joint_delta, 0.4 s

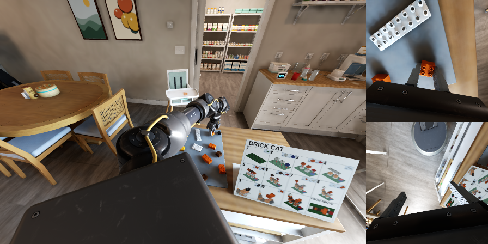R joints 126 22 -93 132 -74 32 -156, 364 -130 370, 0 0 -100, 0 100 0, 110. L joints 78 41 -127 28 -57 33 25, 557 625 26, 0 0 -100, 91 42 0, 31. Torso joints 803. Base. Head 67 39. Camera 83 79 691, 30 72 -63, 92 -39 0

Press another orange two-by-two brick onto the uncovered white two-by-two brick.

R501499501502501501503500 L536573553619471413481469 B500500500
